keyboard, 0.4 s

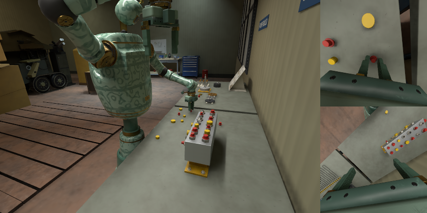R 7 12 565, 0 100 0, 73 0 68, 110. L 245 506 1300, 0 100 -2, 78 1 62, 24. Base. Camera 1395, -1 34 94, 100 4 0

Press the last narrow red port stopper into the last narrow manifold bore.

L> f3
